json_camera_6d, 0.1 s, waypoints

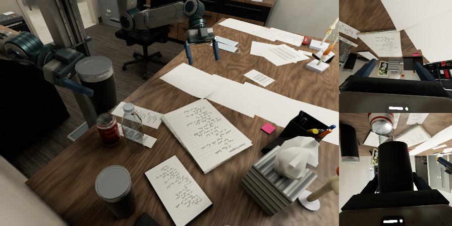R -205 -91 518, 90 41 11, 23 -69 68, 90. L 144 -220 747, 21 98 4, 95 -21 23, 110. Camera 566, 2 -70 -72
{"right": {"position": [-0.205, -0.091, 0.518], "rotation": [-0.358, 0.594, 0.720, 0.231, -0.691, 0.685], "gripper": 0.090}, "left": {"position": [0.144, -0.220, 0.747], "rotation": [-0.235, 0.011, 0.972, 0.949, -0.213, 0.232], "gripper": 0.110}}

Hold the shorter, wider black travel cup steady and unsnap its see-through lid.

{"right": {"position": [-0.176, -0.148, 0.589], "rotation": [-0.360, 0.677, 0.642, -0.105, -0.713, 0.693], "gripper": 0.070}, "left": {"position": [0.073, -0.222, 0.760], "rotation": [-0.048, 0.265, 0.963, 0.998, -0.035, 0.060], "gripper": 0.110}}
